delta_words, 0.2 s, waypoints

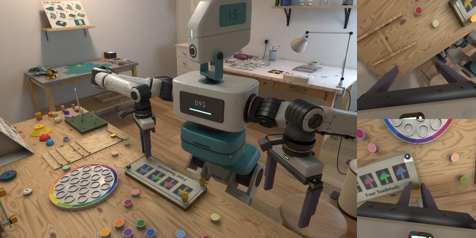R -149 561 871, 0 100 0, -43 0 91, 30. L 270 492 500, 0 100 1, -31 -2 95, 128. Base. Camera 617, -1 43 90, 100 3 0

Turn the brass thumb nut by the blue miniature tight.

R right 0 ccw 27 L right 0 B500500500
